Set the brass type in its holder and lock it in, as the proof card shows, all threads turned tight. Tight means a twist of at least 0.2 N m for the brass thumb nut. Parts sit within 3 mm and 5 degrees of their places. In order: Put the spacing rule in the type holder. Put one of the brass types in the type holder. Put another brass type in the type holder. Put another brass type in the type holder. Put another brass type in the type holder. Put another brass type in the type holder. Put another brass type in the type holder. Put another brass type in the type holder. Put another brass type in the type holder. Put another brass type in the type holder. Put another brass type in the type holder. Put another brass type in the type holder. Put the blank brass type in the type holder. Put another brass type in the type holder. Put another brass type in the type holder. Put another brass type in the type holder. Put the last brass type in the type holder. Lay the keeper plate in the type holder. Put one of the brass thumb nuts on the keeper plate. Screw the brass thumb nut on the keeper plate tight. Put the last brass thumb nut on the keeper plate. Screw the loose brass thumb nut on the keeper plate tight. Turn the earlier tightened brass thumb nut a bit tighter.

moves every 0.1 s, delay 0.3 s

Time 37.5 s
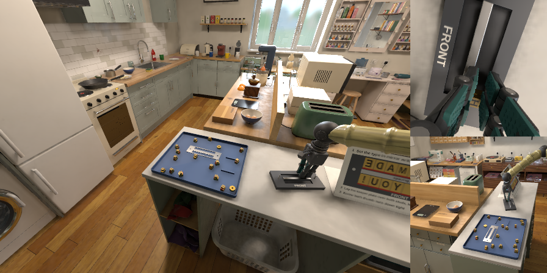C536 R621646377498600500503500600013e674549277

R500500500500500500510
hold
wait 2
R499498499
R499496499
R499490500
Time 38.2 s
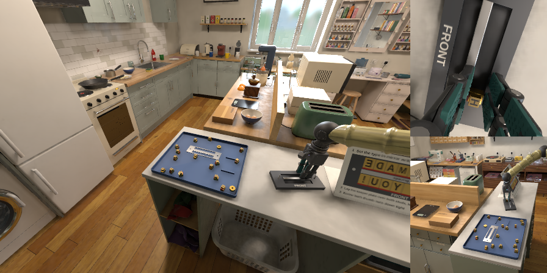C536 R621646377498600500503500600024e674549277

R499483500
R496479502
R492480505500502500500
R484485512500505501500
R473492521500509502500e485487526
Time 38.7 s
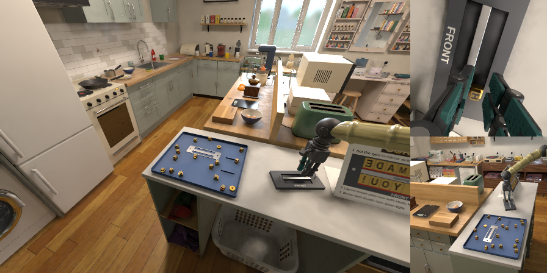C536 R620641377498600500503500600024e674548276

R461497530500513502500e477483538
R452500536501515503500e470482546
R447499539501517504500e466483548
R446499540502518504500e464486547
R446498541502518504500e463490545
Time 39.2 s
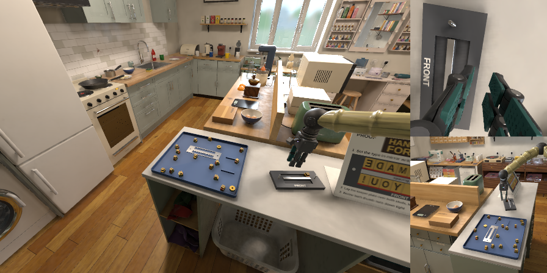C536 R607636388495600501519500598024e667540287

R447499540502517504500e463492541
R451499537503516503500e464493536
R456499533503515503500e467495531
R462499528503513503500e471497526
R467498525503511503500e474497522
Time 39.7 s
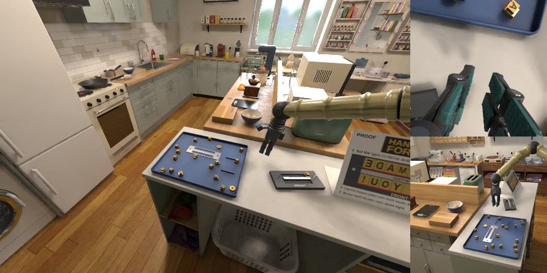C536 R579636409490599505549501587024e648533312

R472499521502510502500e477498518
R476499518502509501500
R480500515502507501500
R485501512502505501500
R488505509501504501500
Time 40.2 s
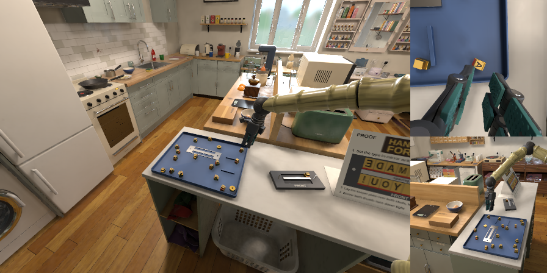C536 R560635423487599511567501574024e632531326

R491509506501503501500
R493509504
R496506503501501500500
R498503501
hold
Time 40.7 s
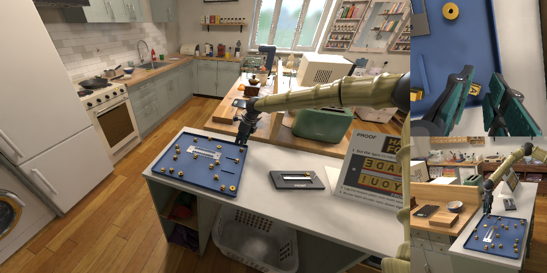C536 R553638429487598513573500569024e624531332

hold
hold
hold
R499501500500501500500
R499503500500502500500
R500507499
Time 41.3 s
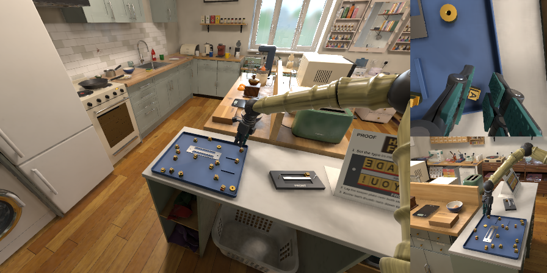C536 R553639429487598514573500568024e623532333

R500511499500501500500e502507502
R499513500
R499513500
R499508500
R500503499
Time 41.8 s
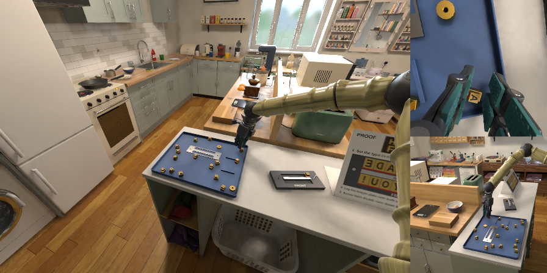C536 R553643429487598514575500567024e623533334

hold
R500500500500500500485
hold
hold
hold
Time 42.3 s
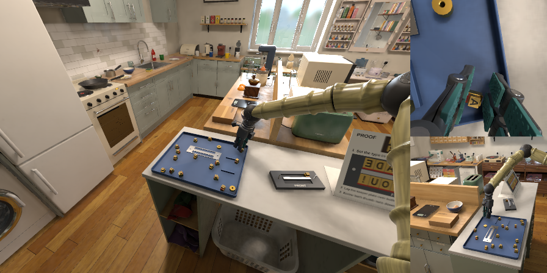C536 R553646429487598514575500567023e622535335

hold
R499500499500500500495
hold
hold
hold
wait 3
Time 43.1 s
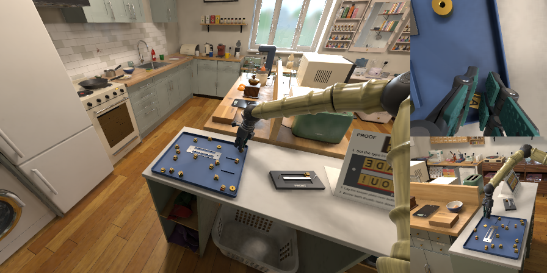C536 R553646429487598514575500567013e622535335

hold
R500501500
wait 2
R500499500
R500495500
R500486500
R500477500
R500473499e505490492
R503475497500499500500
R511483491500496500500
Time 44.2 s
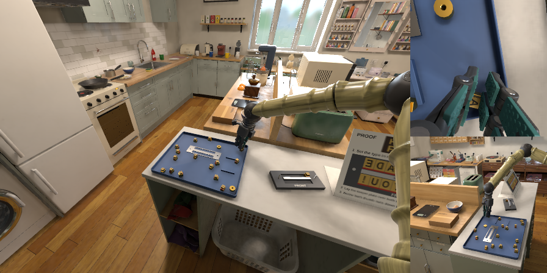C536 R553643429487598514575500567014e622534334

R520490484500492500500
R532496473499488500500
R542498465499484500500e546509466
R549500460499481501500e552515459
R552500458499480500500e552516454
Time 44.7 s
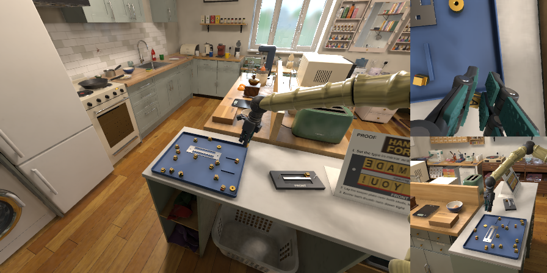C536 R559633424486598514569499573014e629529327

R552499458499480500500
R549499459499481500500
R546500462499483500500
R542500465499484499500e532520459
R536500470499486499500
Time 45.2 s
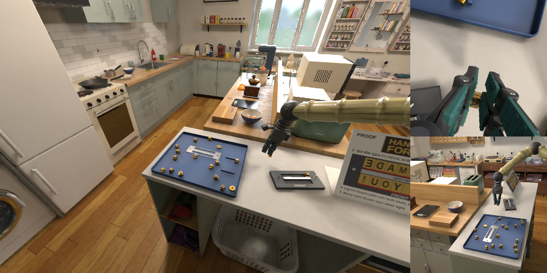C536 R586633402482598508540500592014e655536305

R530500475500488500500
R525499479500490500500
R522499482499491499500
R518502486499493499500
R514504489500495500500
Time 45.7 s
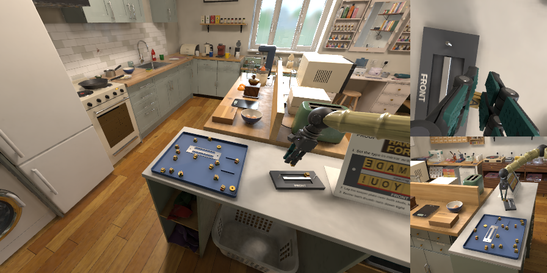C536 R606634385480598504515499599014e671546283

R510508491500496500500
R507512493499497500500
R504511496499498499500
R502507498
R501502498
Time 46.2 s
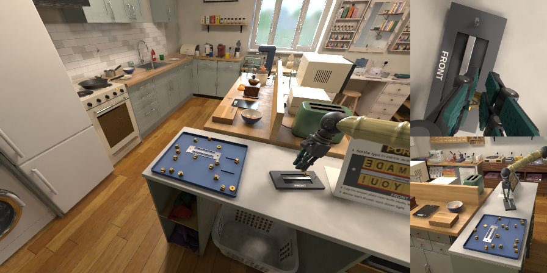C536 R614636379480598501504500600014e676552274

hold
hold
hold
hold
R499499500
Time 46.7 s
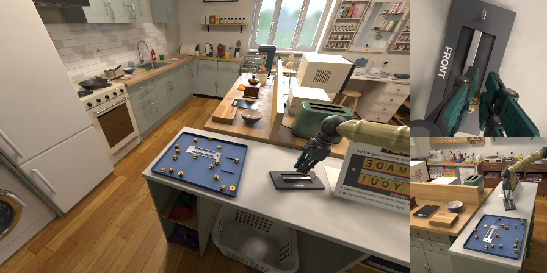C536 R616639378481598500503500600014e677553273

hold
R499498500
R499498500
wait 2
R499500499501499500500
R500501498
R500503498501499499500
R500504499
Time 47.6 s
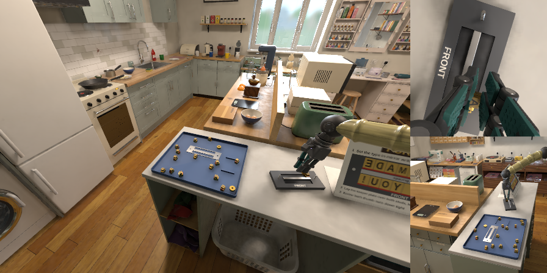C536 R615639378481598500503500600014e677553273

R500504499
R501504499
R501504498e502506498
R500503498
R500502499
